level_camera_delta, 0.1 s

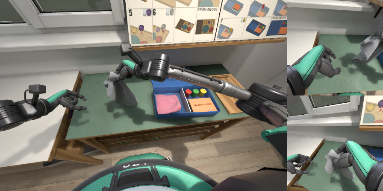R -118 316 318, -71 70 -11, -17 -2 98, 0, tips 15 40 123, 17 55 124, 7 45 62, -10 43 56, -22 42 51. L -270 405 249, 59 79 16, 38 -9 -92, 23, tips 15 -20 124, 15 -73 125, 7 -43 74, -10 -40 66, -22 -40 59. Base. Head -8 49. Camera 568, 1 81 59, 100 -1 0

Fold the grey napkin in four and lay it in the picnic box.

R499498499500500504500t501515494i503485494m500500500r500500500l500500500 L499498500500500500500t500500500i500500500m500500500r500500500l500500500 B500500500 E499499
